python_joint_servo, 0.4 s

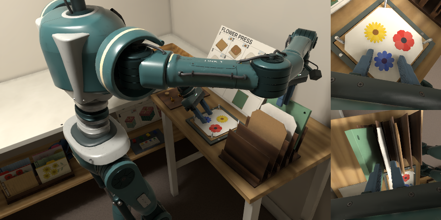R joints 86 54 -92 74 -86 96 116, 491 -382 215, -22 1 -98, -97 10 22, 20. L joints 39 15 -75 89 -139 50 1, 414 -101 37, 23 -57 -79, -92 -38 1, 52. Torso joints 489. Base. Camera -261 -784 793, 45 66 -60, 78 -61 -9
right.servo_j([1.503, 0.938, -1.613, 1.284, -1.499, 1.668, 2.022])
right.gripper.move(0.020)
left.servo_j([0.676, 0.259, -1.308, 1.556, -2.434, 0.873, 0.025])
left.gripper.move(0.052)
torso.move(0.489)
base.move(0.000, 0.000, 0.000)

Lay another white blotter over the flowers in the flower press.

left.servo_j([0.752, 0.319, -1.244, 1.740, -2.370, 1.011, 0.073])
left.gripper.move(0.092)
